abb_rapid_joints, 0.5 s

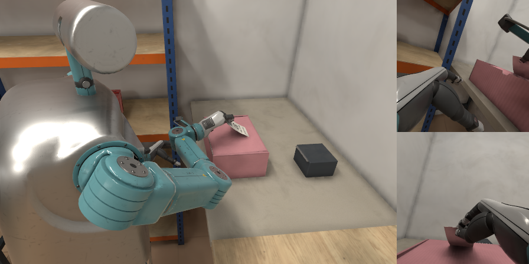R joints 61 -13 -89 74 -44 -89 127, 562 152 178, 86 32 -39, 50 -49 71, 0, tips 14 40 123, 19 49 125, 5 52 124. L joints -33 6 -9 129 -67 -27 137, 379 228 28, 84 -37 -41, -46 -88 -14, 96, tips 16 12 123, 21 -104 125, 4 -107 125. Torso joints 288. Base. Camera 39 -568 664, 41 75 -52, 88 -48 0
T_ROB_R: MoveAbsJ [61.2,-12.5,-88.7,73.8,-43.9,-88.8,127.2], vmax, fine, tool0;
T_ROB_R: g_MoveTo 0.0;
T_ROB_R: Set_thumb [14.3,39.8,123.4];
T_ROB_R: Set_index [19.4,48.5,124.9];
T_ROB_R: Set_middle [4.6,52.4,124.5];
T_ROB_L: MoveAbsJ [-33.4,5.8,-9.3,128.6,-67.0,-26.7,137.2], vmax, fine, tool0;
T_ROB_L: g_MoveTo 96.0;
T_ROB_L: Set_thumb [15.5,12.0,122.9];
T_ROB_L: Set_index [20.7,-104.1,124.7];
T_ROB_L: Set_middle [4.3,-106.7,124.9];
Set_torso [288.0];
Set_base [0.0,0.0,0.0];

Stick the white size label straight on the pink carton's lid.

T_ROB_R: MoveAbsJ [60.9,-12.8,-84.9,77.2,-29.6,-89.8,128.0], vmax, fine, tool0;
T_ROB_R: Set_thumb [21.9,58.6,115.4];
T_ROB_R: Set_index [19.5,34.6,118.7];
T_ROB_R: Set_middle [4.8,47.7,122.0];
T_ROB_L: MoveAbsJ [-33.4,5.8,-9.4,128.8,-66.9,-26.8,137.1], vmax, fine, tool0;
T_ROB_L: Set_thumb [15.4,12.1,122.9];
T_ROB_L: Set_index [20.8,-105.8,124.0];
T_ROB_L: Set_middle [3.7,-107.4,124.9];
Set_base [-0.1,0.0,0.0];
